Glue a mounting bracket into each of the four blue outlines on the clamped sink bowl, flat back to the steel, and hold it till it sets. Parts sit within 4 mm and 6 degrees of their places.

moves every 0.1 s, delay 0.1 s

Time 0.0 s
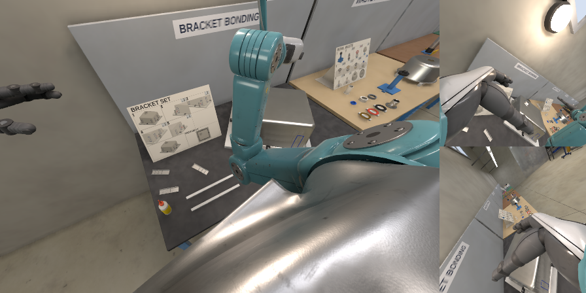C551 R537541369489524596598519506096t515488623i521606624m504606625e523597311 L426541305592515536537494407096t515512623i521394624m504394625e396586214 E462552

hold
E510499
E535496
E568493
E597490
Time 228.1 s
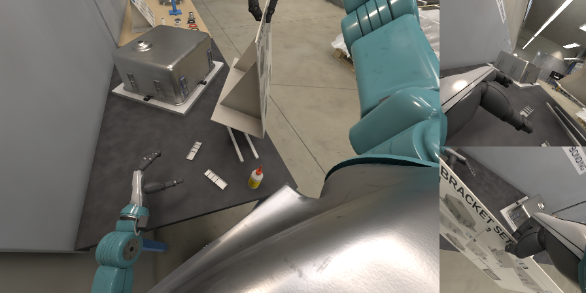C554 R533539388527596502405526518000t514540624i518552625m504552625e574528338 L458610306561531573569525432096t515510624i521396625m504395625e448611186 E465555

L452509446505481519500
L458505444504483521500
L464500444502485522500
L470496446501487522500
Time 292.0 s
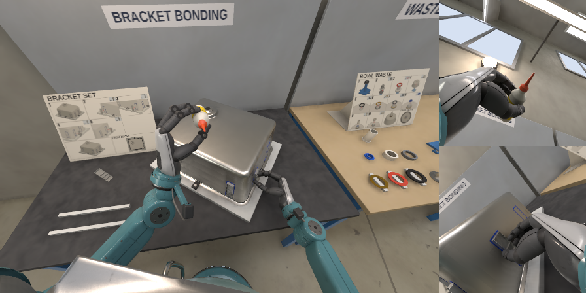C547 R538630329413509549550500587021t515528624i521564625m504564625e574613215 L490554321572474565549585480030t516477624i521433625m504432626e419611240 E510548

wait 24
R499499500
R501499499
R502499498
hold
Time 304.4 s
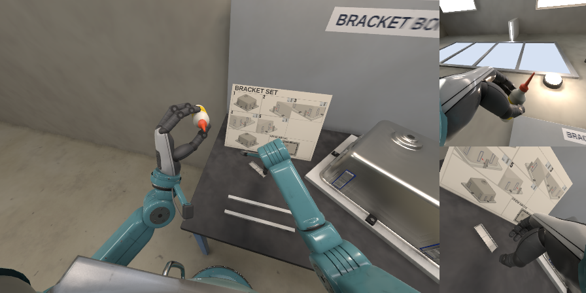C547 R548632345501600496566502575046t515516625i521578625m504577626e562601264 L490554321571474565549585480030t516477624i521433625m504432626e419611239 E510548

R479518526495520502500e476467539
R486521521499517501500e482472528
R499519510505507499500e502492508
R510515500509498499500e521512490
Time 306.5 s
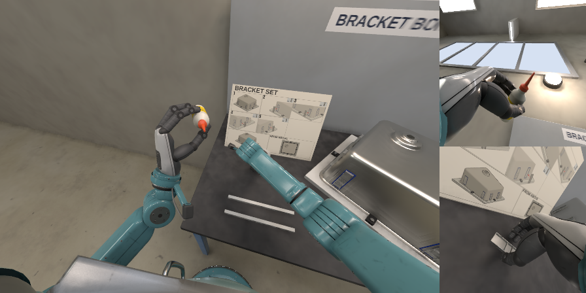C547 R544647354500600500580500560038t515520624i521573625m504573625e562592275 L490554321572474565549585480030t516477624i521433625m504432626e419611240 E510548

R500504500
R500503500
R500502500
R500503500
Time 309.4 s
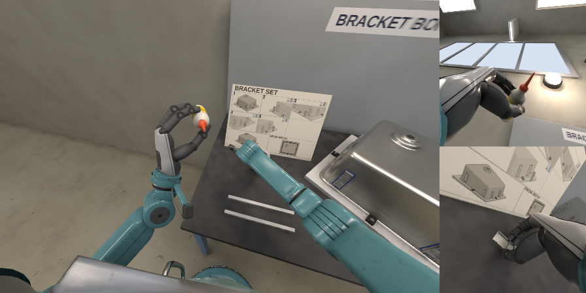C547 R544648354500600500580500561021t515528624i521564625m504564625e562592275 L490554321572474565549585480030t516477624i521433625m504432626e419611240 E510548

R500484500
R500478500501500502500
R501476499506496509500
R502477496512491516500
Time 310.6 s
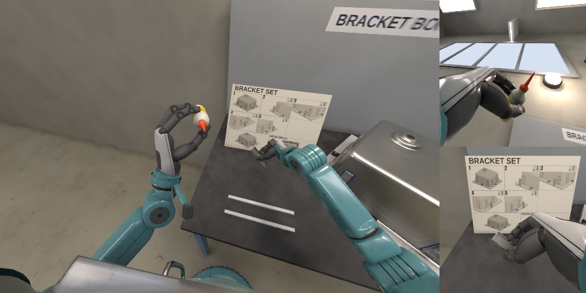C547 R541618348435572526549513586021t515528624i521564625m504564625e593601250 L490554321571474565548586481030t516477624i521433625m504432626e418611241 E510548

R493473488509489524500 L505508511511491512500
R493473487509490524500 L507509513514488516500
R491472486509491525500 L507509515515487517500
R490472485508491526500 L508509516514487518500
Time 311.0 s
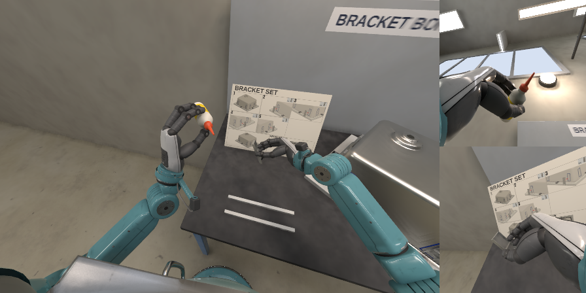C547 R537605343411541522530514594021t515528624i521564625m504564625e600600242 L492558326566475571532595503030t516477624i521433625m504432626e417610249 E510548

R489472485507492525500 L509508516513486519500
R489473486507493524500 L509507516513486519500
R488473485507494525500 L509506516512486518500
R487471485507495526500 L509506516511486518500
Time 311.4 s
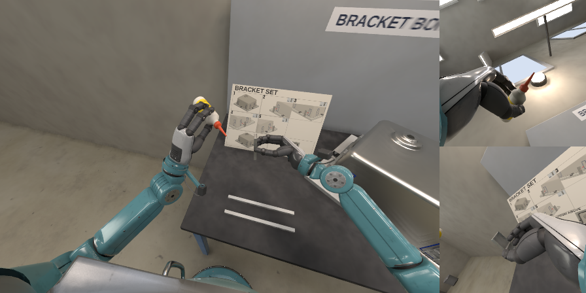C547 R532592336401504514515511598021t515528624i521564625m504564625e600601238 L496561333557477579502596527030t516477624i521433625m504432626e417609256 E510548

R486471484508496527500 L510505516511485519500
R486471484509497526500 L510505515510485519500
R489476487508498522500 L508504512508487515500
R492482490506498516500 L506503508506491511500
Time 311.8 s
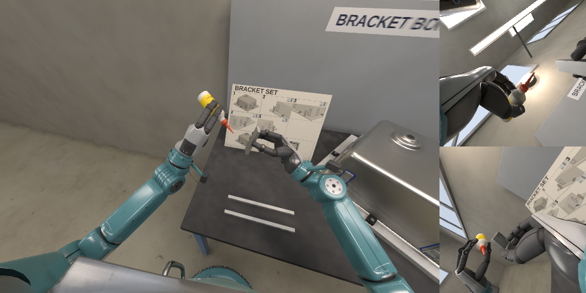C547 R526578329406466507507503600021t515528624i521564625m504564625e582611232 L500563340544478587470587538030t516477624i521433625m504432626e420609260 E510548

R496491494503499509500 L504501504503495506500
R498497498t500513497
L500500500
hold
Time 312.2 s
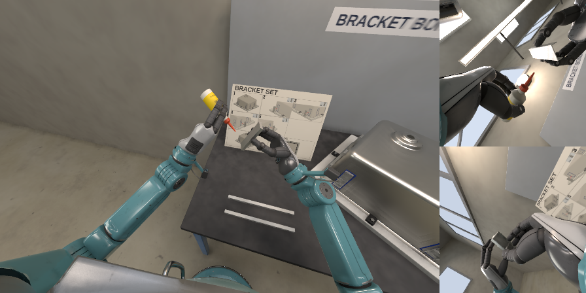C547 R525574327411455505506499600021t515528624i521564625m504564625e577612231 L501564342540477589461583540030t516477624i521433625m504432626e421610260 E510548

L501501499
L506506494
L511512489
L512512488
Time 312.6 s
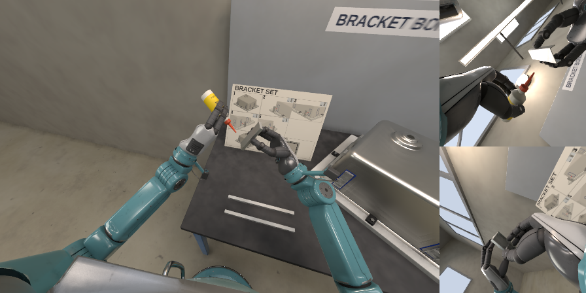C547 R525574327411455505506500600021t515527624i521564625m504564625e577612231 L502566340540477589461583539030t516477624i521433625m504432626e423610258 E510548

L510509491
L506505494
L504502496
L505495498
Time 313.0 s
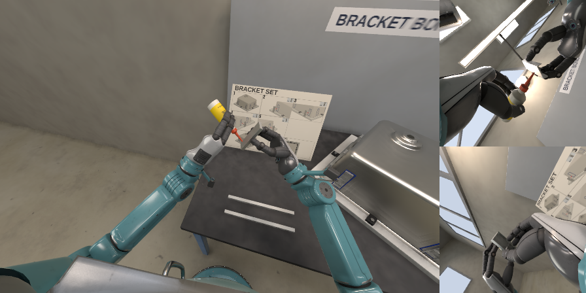C547 R525574327411455505506500600021t515527624i521564625m504564625e577612231 L506569337540477589461583539030t516477624i521433625m504432626e425611256 E510548

L507489500
L507486500
L507485500
L507484500
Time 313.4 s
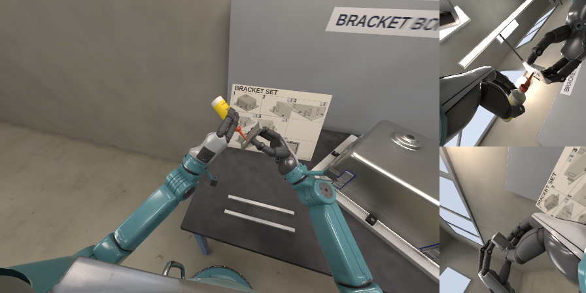C547 R525574327411455505506500600021t515528624i521564625m504564625e577612231 L509565337540477589461583539030t516477624i521433625m504432626e428612257 E510548

L507485500
L507486500
L506486500
L501489503
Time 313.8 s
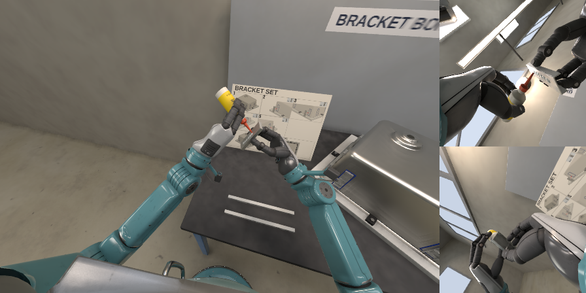C547 R525574327411455505506500600021t515528624i521564625m504564625e577612231 L512558337540477589461583539030t516477624i521433625m504432626e432612259 E510548

L495493505
L488497508
L483500510
L481505511
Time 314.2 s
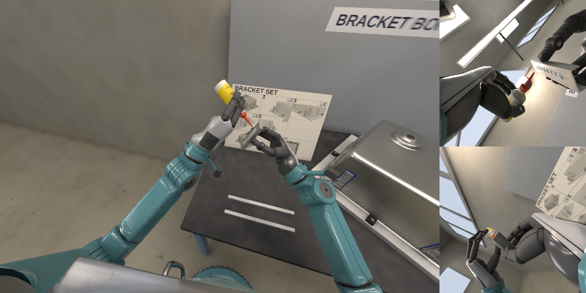C547 R525574327411455505506500600021t515527624i521564625m504564625e577612231 L509556339540477589461583539030t516477624i521433625m504432626e428611262 E510548

L482508509
L489506504
hold
hold
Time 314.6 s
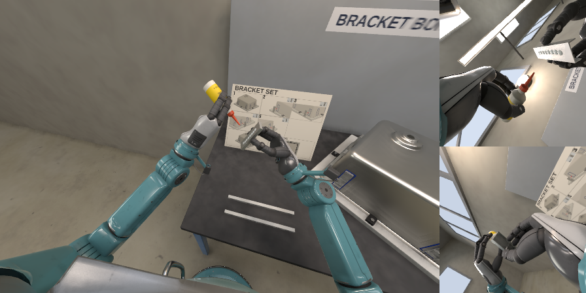C547 R525574327411455505506500600021t515527624i521564625m504564625e577612231 L503558342541477588461583540030t516477624i521433625m504432626e424610262 E510548

hold
L497505499494502497500
L494511497488505494500
L492517494483508490500
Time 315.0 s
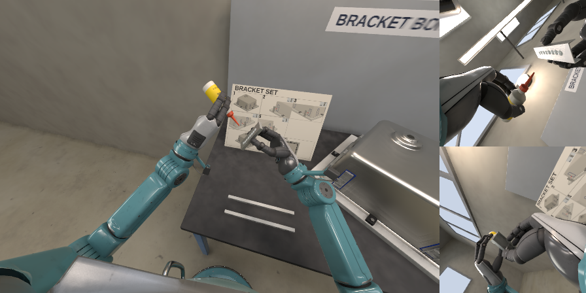C547 R525574327411455505506500600021t515527624i521564625m504564625e577612231 L502559342541479589463585537030t516477624i521433625m504432626e424610261 E510548

L490521494479510487500
L488524495476511487500
L488525497475511487500
L489526497475510487500
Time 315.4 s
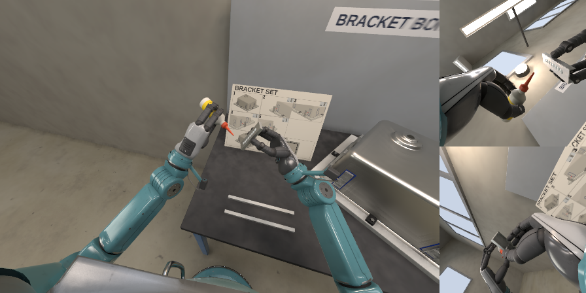C547 R525574327411455505506500600021t515527624i521564625m504564625e577612231 L498570339554501584484598509030t516477624i521433625m504432626e420611250 E510548

L489528498475510488500
L489529499475510488500
L489530500475509488500
L490532499475509489500
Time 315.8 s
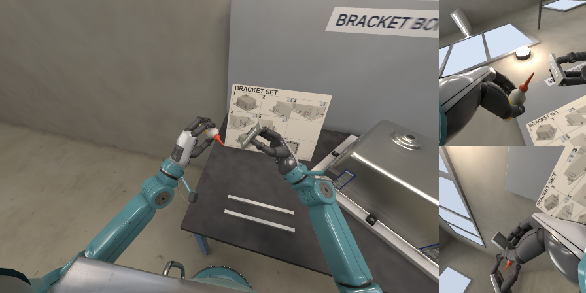C547 R525574327411455505506500600021t515527624i521564625m504564625e577612231 L494583338568520571501596472030t516477624i521433625m504432626e415610244 E510548

L491533499474509489500
L491534499474509489500
L491535499474508490500
L491537498473507490500
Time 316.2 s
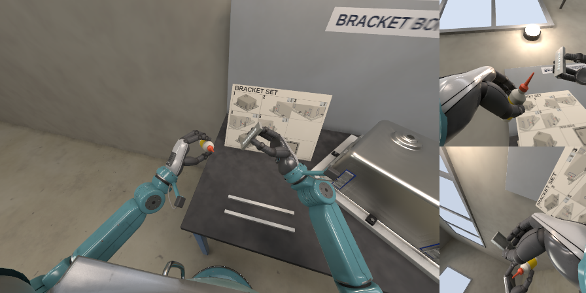C547 R525574327411455505506500600021t515527624i521564625m504564625e577612231 L490598337581531550509577437030t516477624i521433625m504432626e408607243 E510548

L492538496473505490500
L494540493472503491500
L495541490472502492500
L497541486472499492500
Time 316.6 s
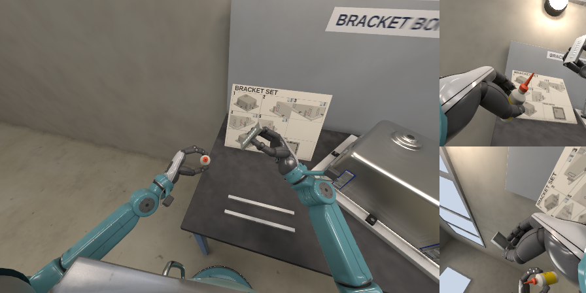C547 R525574327411455505506500600021t515527624i521564625m504564625e577612231 L488615334588536530513543411030t516477624i521433625m504432626e406606239 E510548

L498541482473495493500e543514459
L499534481478493495500e547510458
L500524483485492497500e537504467
L500513490492495498500e521501482
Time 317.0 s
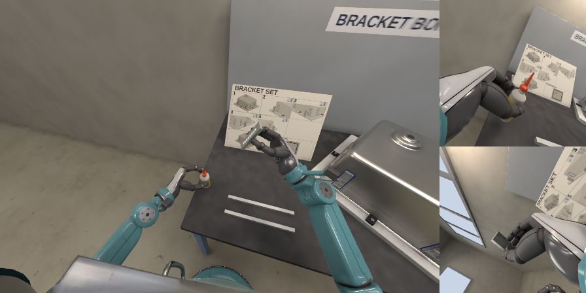C547 R525574327411455505506499600021t515527624i521564625m504564625e576612231 L487631327590536524522508403030t515477624i521433625m504432626e422610224 E510548

L500505497497498500500e508501494
Le502500499
hold
hold
